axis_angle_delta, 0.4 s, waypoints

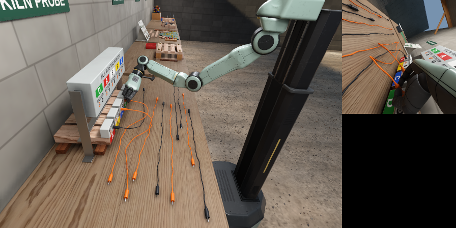R 765 -47 75, 44 18 -88, -6 98 17, 1, tips 24 41 130, 25 68 130, 8 54 76, -14 52 68. Base. Camera 535 939 622, -3 -85 -53, -100 0 6

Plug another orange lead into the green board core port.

position: 0.4 -0.1 0.0; rotation: -0.37 -0.67 -0.64 0.2; gripper: 0.1; thumb: 0.1 1.5 -0.8; index: 0.3 -1.1 -0.7; middle: 0.0 0.0 0.0; ring: 0.0 0.0 0.0
base: 0.0 0.0 0.0
